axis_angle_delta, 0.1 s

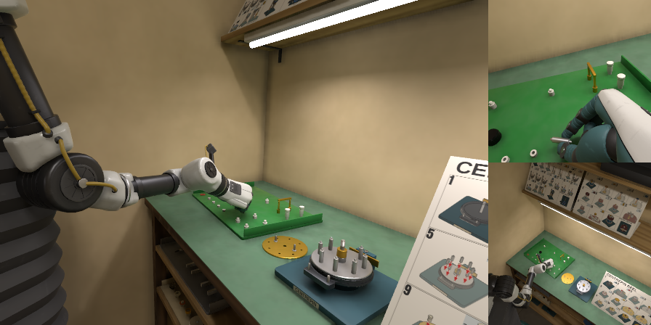R 575 -302 33, 62 34 -71, 48 -88 0, 0, tips 15 37 125, 16 56 126, 7 44 68, -10 41 60, -22 41 54. Base. Camera -167 -672 323, 89 42 -19, 44 -90 4

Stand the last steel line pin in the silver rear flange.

position: 0.0 0.0 1.2; thumb: 0.1 0.6 -0.2; index: 0.1 -0.6 -0.2; middle: 0.0 0.0 0.0; ring: 0.0 0.0 -0.1; little: 0.0 0.0 0.0
base: 0.0 0.0 0.0
